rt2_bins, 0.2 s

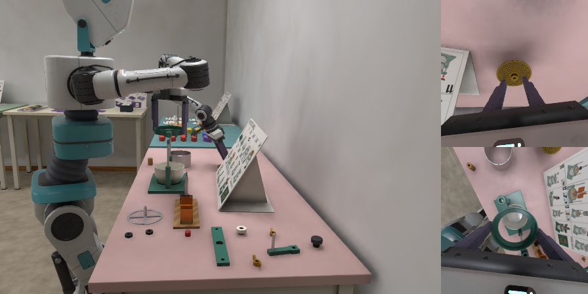R 360 -41 231, 0 0 -100, 64 -77 0, 121. L 698 99 44, 47 -5 -88, 10 99 0, 46. Base. Camera -62 -1310 474, 45 87 -23, 89 -45 4

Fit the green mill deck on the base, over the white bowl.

0 127 128 125 128 128 126 36 128 128 128 128 128 128 164 128 128 128
